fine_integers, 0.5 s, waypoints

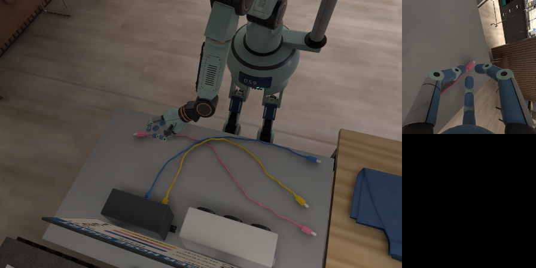R 476 -301 925, 28 -76 -58, -71 -57 41, 19, tips 0 -16 147, 19 11 146, -13 8 146. Base. Camera 966 104 1864, -48 -21 -85, -30 95 -7
47648,-30142,92480,21650,-7841,7618,1905,0,-1568,14658,1858,1055,14623,-1318,820,14630,0,0,0

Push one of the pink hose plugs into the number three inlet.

45899,-31693,89243,21104,-8855,6975,1897,0,-1613,14691,1884,969,14607,-1328,818,14627,3,-4,0
